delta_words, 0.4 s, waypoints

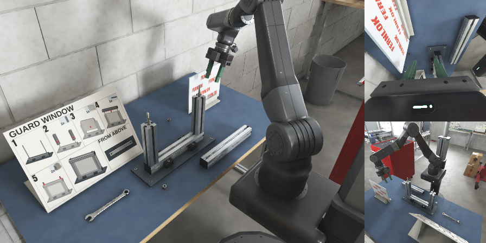R 138 630 1160, -29 91 -30, 72 0 -70, 45. Base. Camera 1608, 0 60 80, 100 -1 0

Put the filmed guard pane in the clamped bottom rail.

R right 20 up 45 away 109 tipaway 17 tipright 17 B500500500
